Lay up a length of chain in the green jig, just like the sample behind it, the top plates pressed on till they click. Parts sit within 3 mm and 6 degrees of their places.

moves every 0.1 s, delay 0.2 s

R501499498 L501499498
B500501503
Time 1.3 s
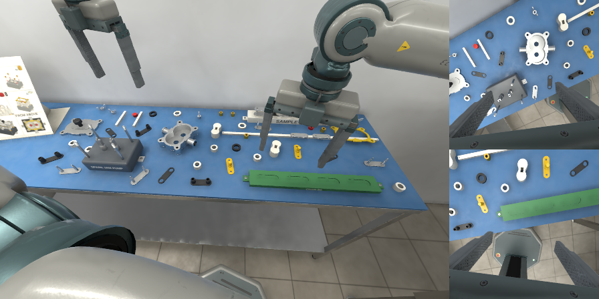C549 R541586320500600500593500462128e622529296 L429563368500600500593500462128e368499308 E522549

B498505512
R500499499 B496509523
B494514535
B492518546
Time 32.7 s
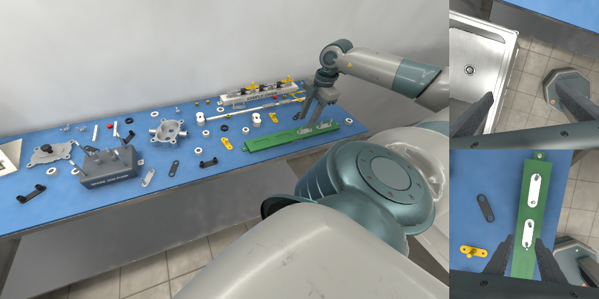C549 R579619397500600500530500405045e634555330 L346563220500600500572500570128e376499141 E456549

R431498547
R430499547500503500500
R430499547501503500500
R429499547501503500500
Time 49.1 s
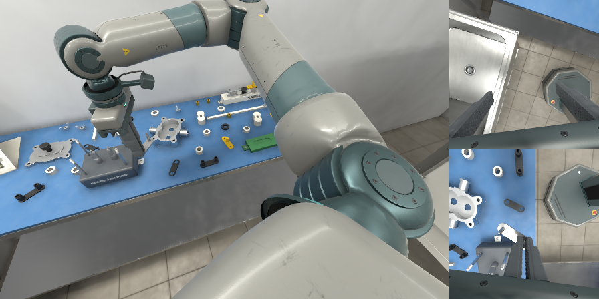C549 R450599337499600500507500400006e523532381 L347562220500600500572500570128e378498141 E456549

R580517534500524499500e591516502
R579517534500523499500e593516495
R580516534500523499500e594516487
R580516534500524499500e595519480
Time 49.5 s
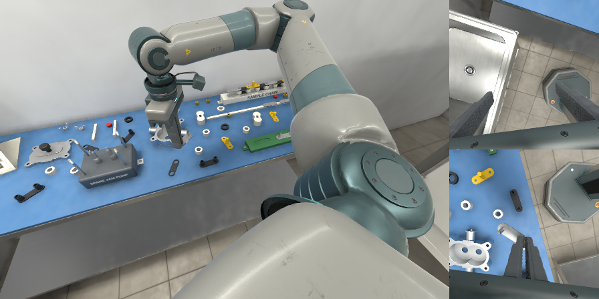C549 R472604347500600500483500402006e553537382 L347562220500600500572500570128e377498140 E456549

R580516534501524500500e594521472
R580516533500524500500e590520464
R579517533501523499500
R579517533500523499500
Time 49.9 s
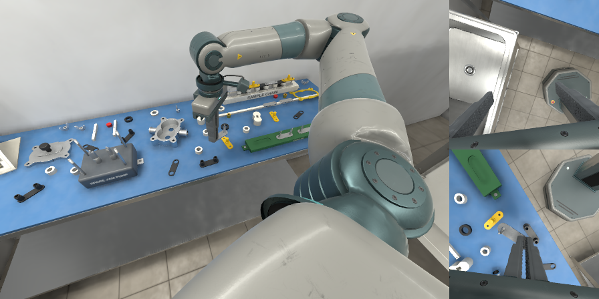C549 R498610358500600500456500410006e586544374 L347562220500600500572500570128e377498140 E456549

R573519531501522499500
R563523527501519499500
R547528520501514499500
R527531512
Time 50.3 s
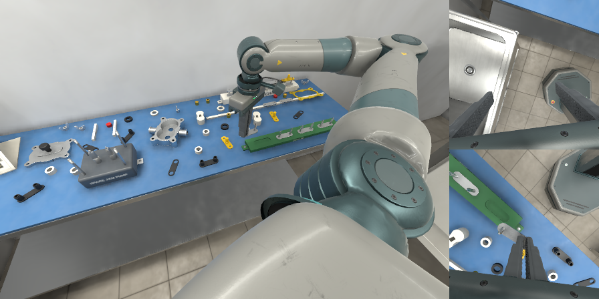C549 R523615369500600499434499425006e610550358 L346561220500600500572500570128e377498141 E456549

R512529504
R503521501
R501511500
R501504499
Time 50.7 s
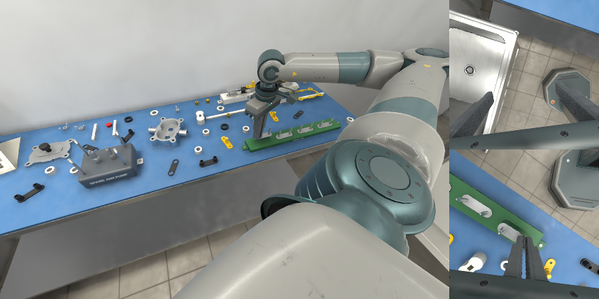C549 R533626374501600500428500431006e615552354 L346562220500600500572500570128e377498141 E456549

hold
hold
R500499499
hold
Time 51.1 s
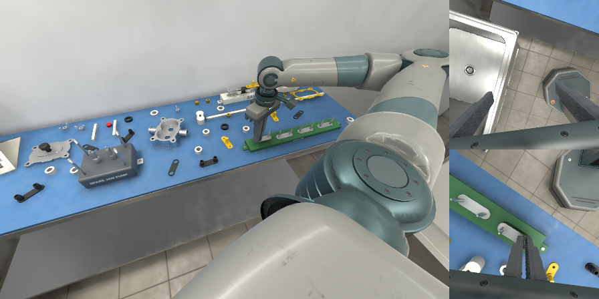C549 R533628374501600500428500431006e615552354 L346562220500600500572500570128e377498141 E456549

hold
hold
hold
R499498498
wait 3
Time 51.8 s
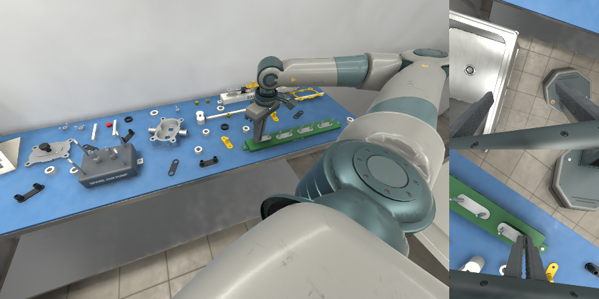C549 R532628373501600500428500431006e615552354 L346561220500600500572500570128e377498141 E456549

hold
R501500499
R501502499
R502504499
R501504499
R501504499
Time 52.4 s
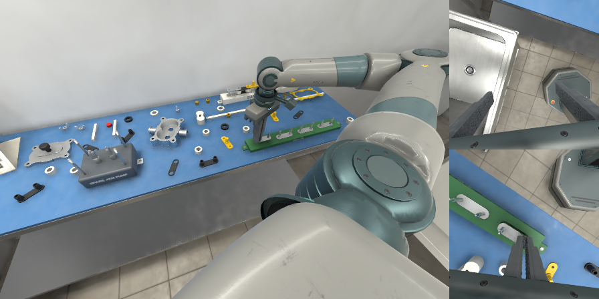C549 R533628373500600500428500431006e615552354 L346562220500600500572500570128e377498141 E456549

R501504499
R501504499
R501503499
R500502499
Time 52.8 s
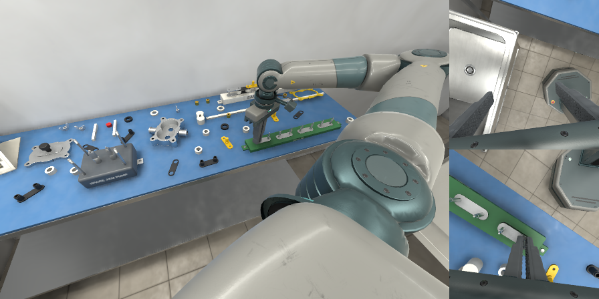C549 R533630373501600500428500431006e615552354 L346562220500600500572500570128e377498141 E456549

hold
hold
R500499499
hold
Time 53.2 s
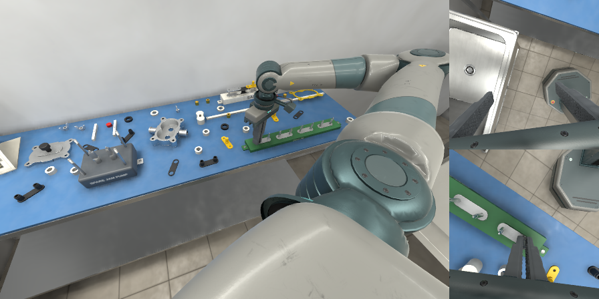C549 R533630373501600500428501431006e614552355 L346562220500600500572500570128e377498141 E456549

hold
hold
hold
hold
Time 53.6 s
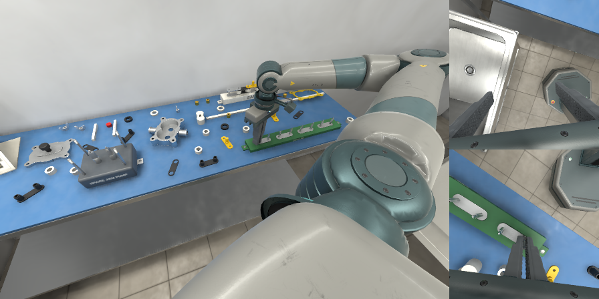C549 R533630373501600500428500431006e615552354 L346562220500600500572500570128e377498141 E456549

R500499500
hold
R500500500
hold
hold
R500499499
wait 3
R501499500500500500530
hold
